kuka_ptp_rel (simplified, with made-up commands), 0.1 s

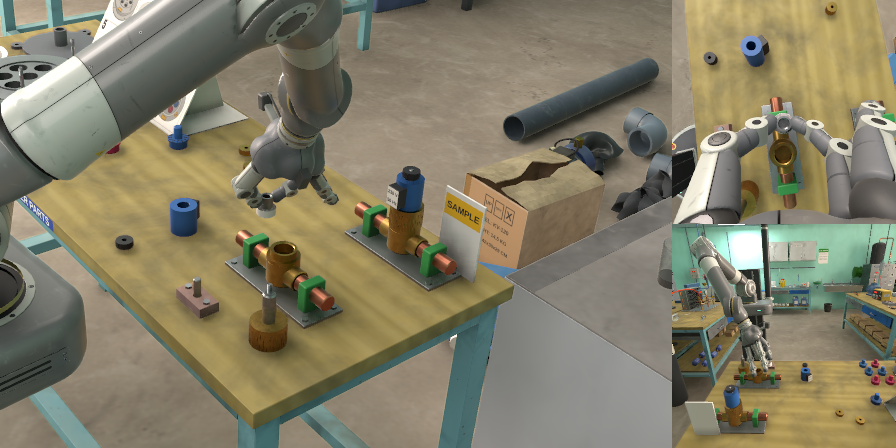R joints 32 51 47 104 -20 31 17, 639 161 149, 14 48 -87, 96 -27 1, 15, tips 0 -21 176, 30 106 172, 0 18 178, -30 106 172. Torso joints 875. Camera -273 -842 932, 62 58 -52, 71 -70 7

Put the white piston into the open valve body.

PTP_REL {A1 0.64, A2 -0.08, A3 0.19, A4 0.00, A5 0.05, A6 0.75, A7 -1.21}
GRIP(1.0)
